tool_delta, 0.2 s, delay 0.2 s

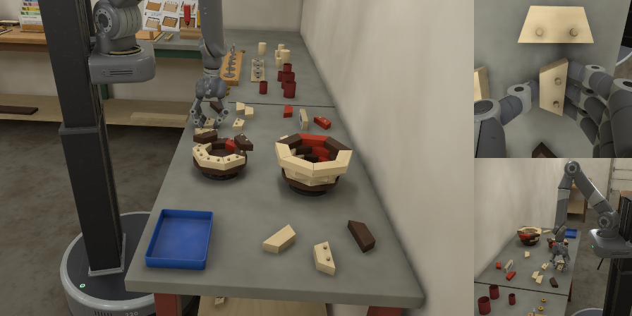R -86 584 1307, -5 100 1, -99 -5 12, 31, tips 0 -29 176, 30 25 178, 0 25 178, -30 25 178. Base. Camera 610, 1 49 87, 100 -3 0

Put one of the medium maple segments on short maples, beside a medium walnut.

R503500482500500509482t500527489i500487495m500486495r500487495 B500500500
